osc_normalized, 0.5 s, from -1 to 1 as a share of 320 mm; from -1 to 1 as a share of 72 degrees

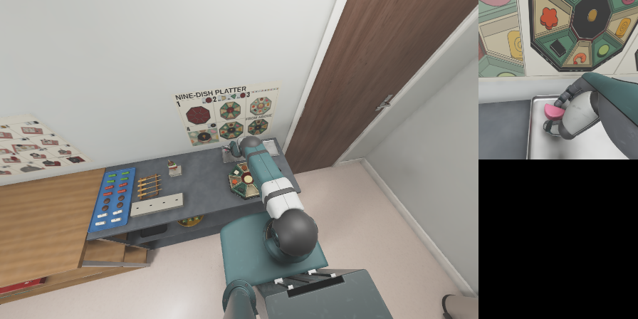R 763 96 19, 27 46 -84, 86 -51 0, 18, tips 15 24 124, 15 70 125, 6 44 69. Base. Camera 10 159 985, 55 -11 -83, -20 -98 0

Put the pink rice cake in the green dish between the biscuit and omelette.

[0.000, -0.001, 0.016, 0.000, 0.000, 0.000, 0.62, 0.000, 0.000, 0.000, 0.000, 0.000, 0.000, 0.001, -0.001, 0.011, 0.000, 0.000, 0.000]
